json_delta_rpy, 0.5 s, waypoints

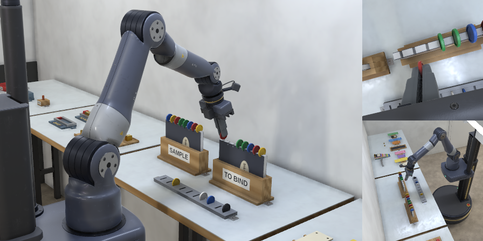R 616 126 1025, 35 1 -94, 1 -100 0, 4. Base. Camera -542 -1137 1569, 59 76 -28, 79 -61 1

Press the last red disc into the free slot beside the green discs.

{"arm": {"position": {"x": 37.1, "y": -15.5, "z": -8.4}, "rotation": {"roll": -0.5, "pitch": 1.2, "yaw": -0.3}, "grip": 0.00}, "base": {"forward": 0.0, "left": -0.2, "turn_left": 0.0}}
